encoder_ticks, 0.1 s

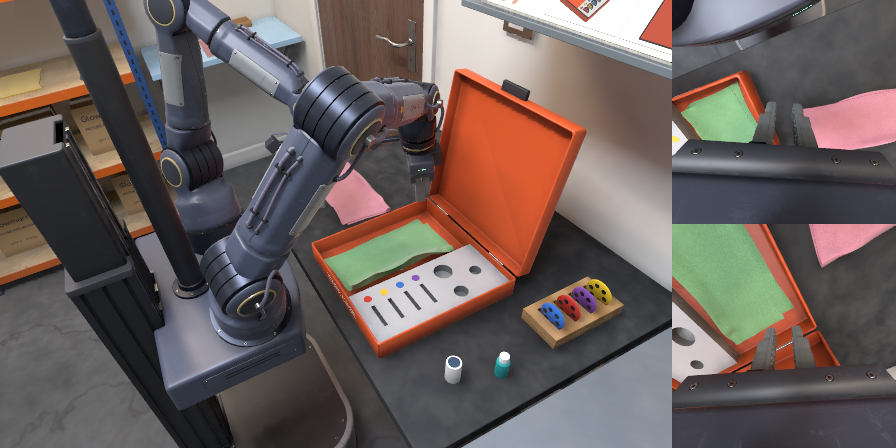R joints -5 31 19 95 -31 62 63, 481 -100 108, 8 5 -100, 42 91 8, 18. L joints -59 24 -16 115 -6 58 23, 286 -5 109, -6 -1 -100, 42 91 -4, 18. Torso joints 422. Base. Camera 28 -776 725, 26 71 -65, 90 -43 -10
1989,2397,2267,3128,1691,2751,2760,18,1381,2318,1871,3354,1979,2712,2311,18,422,0,0,2048

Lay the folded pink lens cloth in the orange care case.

1932,2417,2237,3112,1688,2772,2893,18,1436,2271,1866,3387,1929,2722,2176,18,422,0,0,2048
